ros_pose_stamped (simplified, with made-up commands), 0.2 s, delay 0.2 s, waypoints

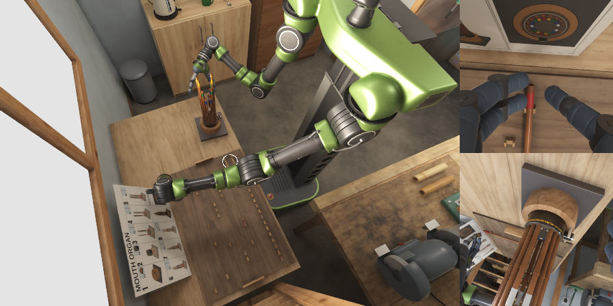R 464 -378 937, 18 66 -73, -90 -18 -39, 126, tips 0 -75 146, 12 74 147, -12 74 147. L 747 113 834, 6 2 -100, 9 -100 -1, 15, tips 0 17 146, 12 -15 147, -12 -16 147. Base. Camera 559 502 1911, -12 -43 -90, -96 28 0
right_pose: {position: {x: 0.4641, y: -0.3775, z: 0.9366}, orientation: {x: -0.759, y: 0.538, z: 0.126, w: 0.343}}
right_gripper: {position: 0.1261}
right_thumb: {thumb_x: 0.0000, thumb_y: -0.0754, thumb_z: 0.1458}
right_index: {index_x: 0.0115, index_y: 0.0738, index_z: 0.1470}
right_middle: {middle_x: -0.0115, middle_y: 0.0739, middle_z: 0.1470}
left_pose: {position: {x: 0.7467, y: 0.1129, z: 0.8344}, orientation: {x: -0.999, y: -0.045, z: -0.030, w: 0.007}}
left_gripper: {position: 0.0149}
left_thumb: {thumb_x: 0.0000, thumb_y: 0.0165, thumb_z: 0.1455}
left_index: {index_x: 0.0115, index_y: -0.0155, index_z: 0.1470}
left_middle: {middle_x: -0.0115, middle_y: -0.0155, middle_z: 0.1470}
base: {forward: 0.0000, left: 0.0000, turn_left: 0.000}

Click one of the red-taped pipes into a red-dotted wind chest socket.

right_pose: {position: {x: 0.4641, y: -0.3768, z: 0.9369}, orientation: {x: -0.760, y: 0.539, z: 0.126, w: 0.342}}
right_thumb: {thumb_x: 0.0000, thumb_y: -0.0745, thumb_z: 0.1457}
right_index: {index_x: 0.0115, index_y: 0.0737, index_z: 0.1471}
right_middle: {middle_x: -0.0115, middle_y: 0.0738, middle_z: 0.1470}
left_pose: {position: {x: 0.7371, y: 0.1183, z: 0.8135}, orientation: {x: -0.997, y: -0.076, z: -0.001, w: -0.011}}
left_gripper: {position: 0.0148}
left_thumb: {thumb_x: 0.0000, thumb_y: 0.0166, thumb_z: 0.1455}
left_index: {index_x: 0.0115, index_y: -0.0147, index_z: 0.1467}
left_middle: {middle_x: -0.0115, middle_y: -0.0148, middle_z: 0.1466}
base: {forward: -0.0001, left: 0.0000, turn_left: 0.000}
